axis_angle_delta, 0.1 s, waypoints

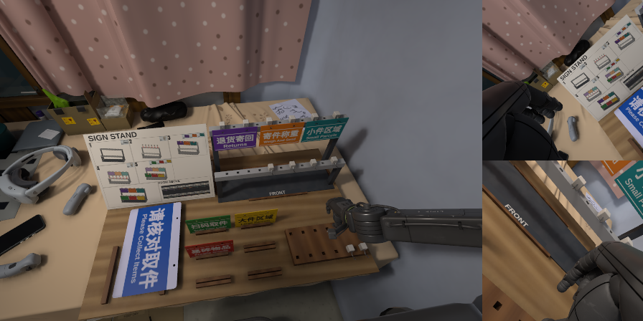R 392 -337 173, 1 -11 -99, 100 0 1, 19, tips 12 17 104, 13 61 106, 6 37 62, -9 34 55, -18 32 50. L 265 385 582, 0 0 -100, -100 0 0, 81, tips 13 10 103, 18 -89 104, 3 -90 105, -11 -90 102, -24 -88 86. Base. Head -8 50. Camera 127 -11 821, 64 -9 -77, -14 -99 0

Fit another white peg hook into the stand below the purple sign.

right position: -3.1 -3.1 -1.3; rotation: 0.51 0.86 0.03 0.5; gripper: 1.9; thumb: 0.0 0.0 0.0; index: 0.0 -0.1 0.0; middle: 0.0 0.0 0.0; ring: 0.0 0.0 -0.1; little: 0.1 0.0 -0.1
left position: 0.1 0.1 0.0; rotation: 0.87 -0.46 0.15 0.1
base: 0.1 0.0 0.0
head: 0.3 0.0
